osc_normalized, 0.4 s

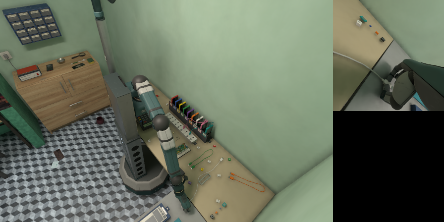R -5 -666 -2, -9 0 -100, 0 -100 0, 2, tips 19 34 106, 20 57 108, 7 45 62. Base. Camera -286 -880 1249, 37 58 -73, 85 -52 1

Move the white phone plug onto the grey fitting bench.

[0.000, 0.000, 0.000, 0.000, 0.000, 0.000, 0.89, -0.006, -0.057, 0.019, -0.010, 0.069, 0.032, 0.000, 0.000, 0.000, 0.000, 0.000, 0.000]
